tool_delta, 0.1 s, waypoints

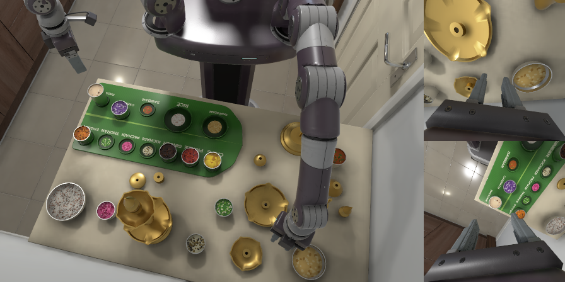R -401 758 593, -1 100 0, 43 1 -90, 70. L 185 945 104, -10 98 -15, 84 1 -54, 34. Base. Camera 1007, -1 92 40, 100 1 0

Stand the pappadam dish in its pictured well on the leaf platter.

R500500500500500501500 L494545502498497493500 B500500500
